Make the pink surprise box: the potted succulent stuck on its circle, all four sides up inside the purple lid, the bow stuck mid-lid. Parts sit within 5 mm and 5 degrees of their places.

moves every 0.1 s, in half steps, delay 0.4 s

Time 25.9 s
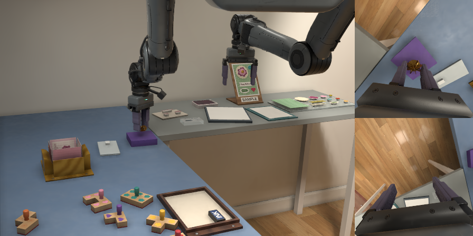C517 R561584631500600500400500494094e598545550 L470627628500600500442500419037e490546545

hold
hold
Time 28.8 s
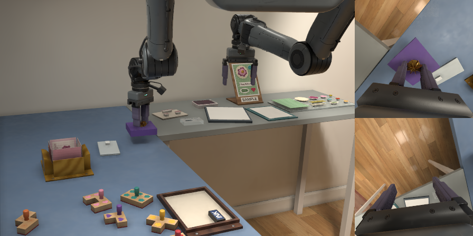C517 R561584631500600500400500494094e598545550 L470621627500600500442500419037e490547543

L434492423
L432498424499498498500
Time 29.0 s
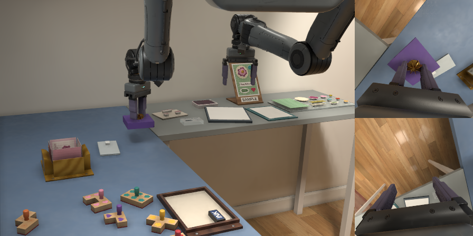C517 R561584631500600500400500494094e598545550 L467613624500600500442500419037e487550537

L432500424499496498500
L432502424498496501500
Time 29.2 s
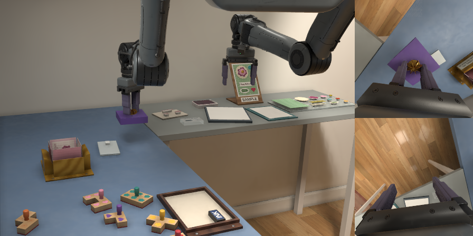C517 R561584631500600500400500494094e598545550 L461608617500600500442500418037e483552531

L434502423
L432500424500498500500
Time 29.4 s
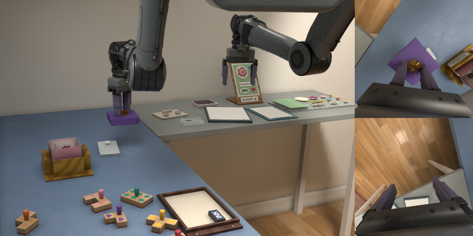C517 R561584631500600500400500494094e598545550 L453607608500600501443500418037e482554524

L434500423500496500500
L435502425
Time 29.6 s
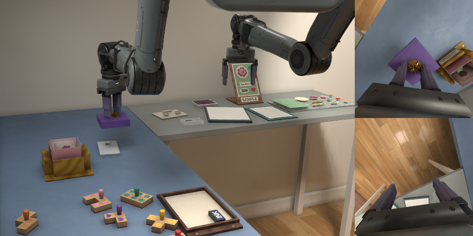C517 R561584631500600500400500494094e598545550 L446607600501600500444501417037e481555518

L436502426498498501500
L439504431498496501500
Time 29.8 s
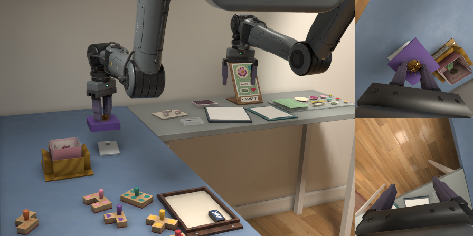C517 R561584631500600500400500494094e598545550 L439607591500600500445500417037e481555513

L446506439
L460508456
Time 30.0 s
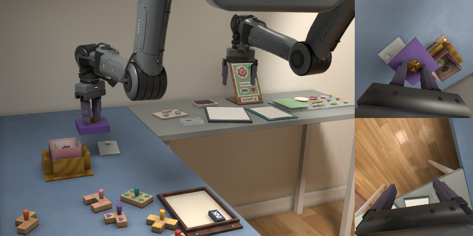C517 R561584631500600500400500494094e598545550 L431607583500600500446501416037e482556510

L477508472
L488506488
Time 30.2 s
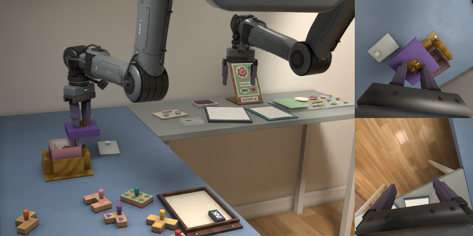C517 R561584631500600500400500494094e598545550 L424607575500600500447500415037e482556507

L495504496
hold
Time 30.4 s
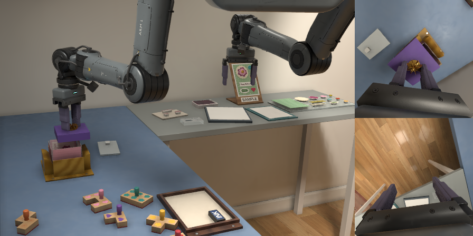C517 R561584631500600500400500494094e598545550 L418608568500600500448500415037e483556506

hold
hold
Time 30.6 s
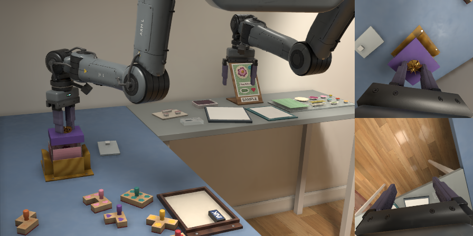C517 R561584631500600500400500494094e598545550 L415608565500600500448500415037e483556506

L502504499500498500500
L501510497
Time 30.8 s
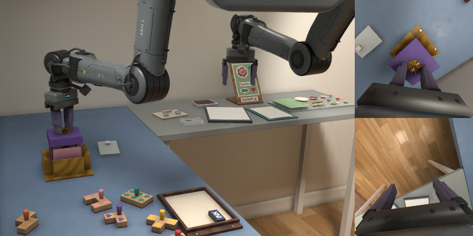C517 R561584631500600500400500494094e598545550 L414609564500600500448500415037e483556506

L501516497
L502516499
L501518502
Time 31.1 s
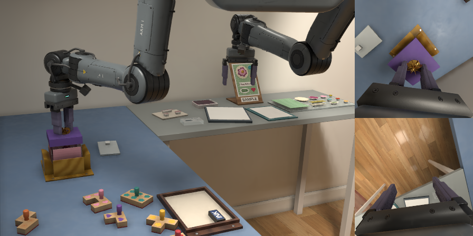C517 R561584631500600500400500494094e598545550 L414609564500600500448500415037e483556506

L500520500
L500518500
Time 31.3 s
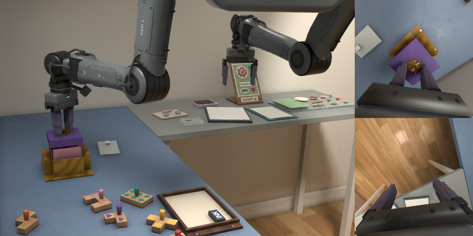C517 R561584631500600500400500494094e598545550 L414610564500600500448500414037e483556506

L500516500
L500510500
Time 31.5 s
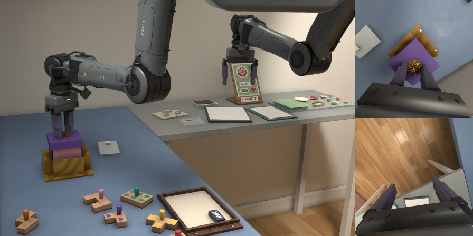C517 R561584631500600500400500494094e598545550 L415612563500600500448500414037e484556507

L500504500
hold
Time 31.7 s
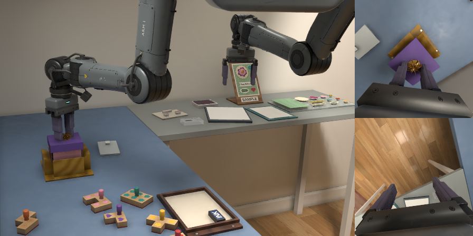C517 R561584631500600500400500494094e598545550 L415614564500600500449500414037e484556508

L500500500
hold
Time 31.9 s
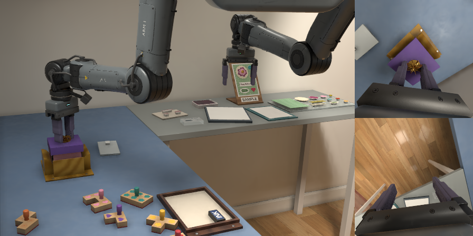C517 R561584631500600500400500494094e598545550 L415616563500600500449500414037e485556508

hold
L500500500500500500509
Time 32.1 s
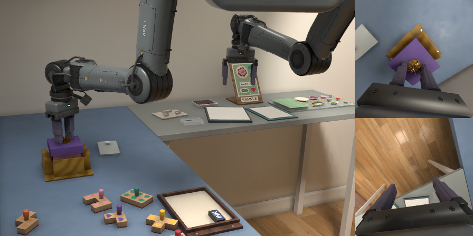C517 R561584631500600500400500494094e598545550 L415617563500600500448500414037e485556508

hold
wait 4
L500502500
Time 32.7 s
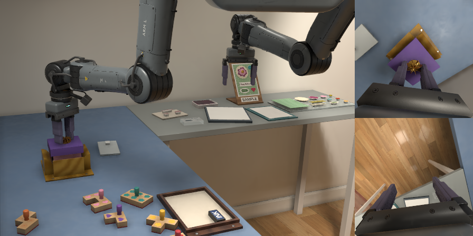C517 R561584631500600500400500494094e598545550 L415617563500600500448500414037e485556508

L500506500
L500508500
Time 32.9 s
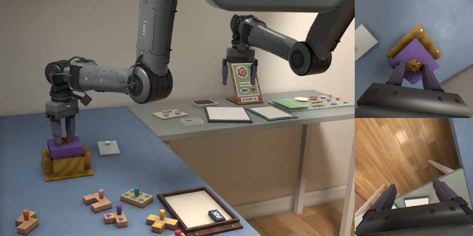C517 R561584631500600500400500494094e598545550 L415617563500600500448500414046e485556508

L500510500
L500508500
hold
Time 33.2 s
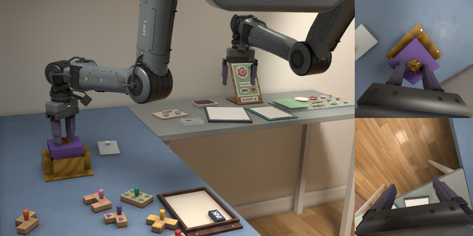C517 R561584631500600500400500494094e598545550 L415617563500600500448500414046e485556508

hold
L500490500500500500511
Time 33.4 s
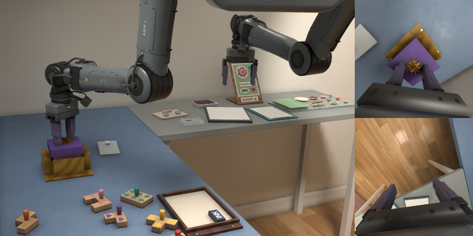C517 R561584631500600500400500494094e598545550 L415618563500600500448500414046e485556509

L500472500
L500454500
L499446498
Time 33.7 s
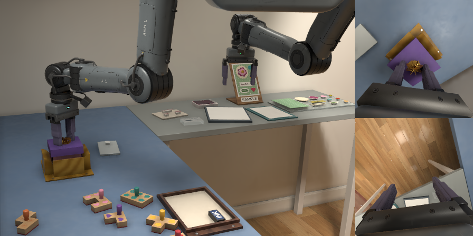C517 R561584631500600500400500494094e598545550 L415618564500600500448500414045e485556509

L499454498
L500466500
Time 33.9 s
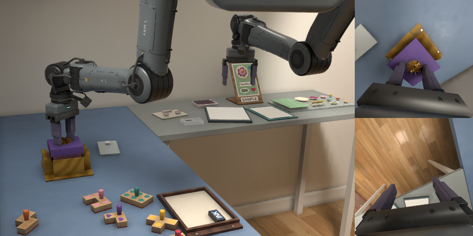C517 R561584631500600500400500494094e598545550 L415617564500600500448500414046e485556509

L501482502
hold
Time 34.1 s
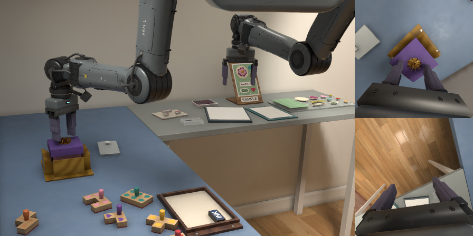C517 R561584631500600500400500494094e598545550 L415612564500600500448500414056e484556507

hold
hold
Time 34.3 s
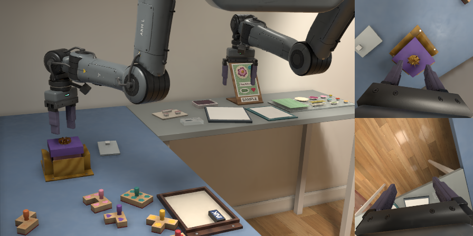C517 R561584631500600500400500494094e598545550 L415608563500600500448500414056e483556506

hold
hold
